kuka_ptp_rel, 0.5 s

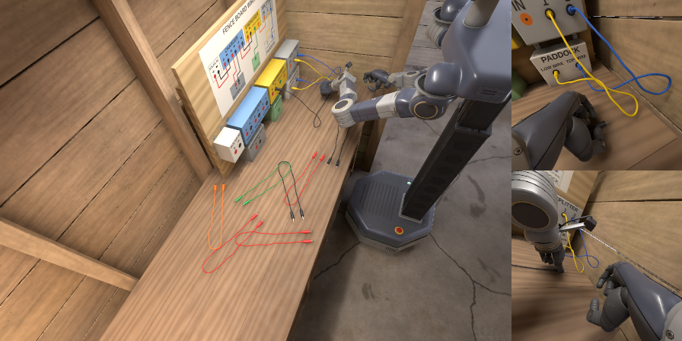R joints -33 -46 -3 130 -70 -61 99, 328 -232 81, 53 -9 -85, 68 -55 48, 11, tips 17 29 106, 18 65 108, 6 43 74, -10 40 66, -21 39 60. L joints -10 60 -90 61 26 -45 97, 514 -215 15, -4 -44 -90, -100 8 0, 10, tips 17 -29 106, 17 -65 108, 6 -44 74, -10 -40 66, -21 -39 60. Torso joints 635. Base. Camera 201 1015 1047, 37 -46 -81, -88 -44 -16

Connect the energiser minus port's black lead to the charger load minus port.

R: GRIP(10.5)
L: PTP_REL {A1 -1.13, A2 -0.85, A3 -1.15, A4 -3.09, A5 -0.14, A6 2.80, A7 0.53}
L: GRIP(10.4)
